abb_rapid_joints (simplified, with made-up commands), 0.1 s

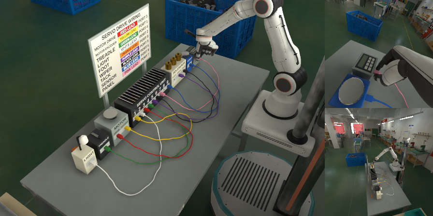R joints 13 26 109 -72 47 121, 635 -252 75, 27 -2 -96, -7 -100 0, 3, tips 20 51 176, 24 86 179, 10 64 89, -15 61 79, -31 59 72. Torso joints 516. Base. Camera -27 1218 1095, 40 -62 -67, -85 -53 -1
MoveAbsJ [12.9,26.1,109.4,-72.3,46.9,120.5], v10, fine, tool0;
g_MoveTo 2.8;
Set_thumb [19.6,50.7,176.0];
Set_index [23.7,85.8,178.6];
Set_middle [9.7,63.8,89.0];
Set_ring [-14.6,60.9,79.3];
Set_little [-31.1,59.4,72.1];
Set_torso [515.5];
Set_base [0.0,0.0,0.0];

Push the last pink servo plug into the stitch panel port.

MoveAbsJ [13.0,24.4,110.0,-71.4,47.3,119.0], v80, fine, tool0;
g_MoveTo 5.8;
Set_thumb [19.6,47.7,176.0];
Set_index [23.7,87.8,178.6];
Set_middle [9.6,63.1,89.5];
Set_ring [-14.9,61.4,79.0];
Set_little [-30.2,59.0,72.4];
